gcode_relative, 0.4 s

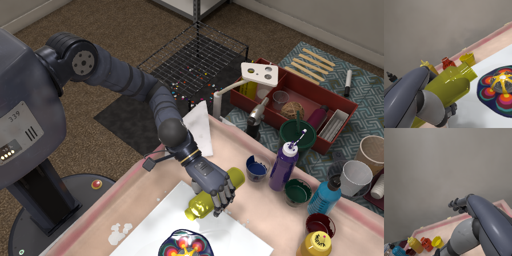R 572 -190 332, 28 91 -30, 96 -25 13, 96, tips 15 -12 123, 21 106 124, 4 106 125, -13 107 122, -28 104 102. L 538 218 85, 42 -18 -89, -90 1 -43, 4, tips 16 -31 121, 19 -56 124, 4 -45 121, -12 -51 121, -28 -67 110. Camera 743 -91 915, -40 45 -80, 77 64 -2

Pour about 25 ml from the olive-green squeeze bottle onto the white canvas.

T2 G91 G1 X0.3 Y0.7 Z-9.5 A4.8 B-0.7 C-0.3 S0.0
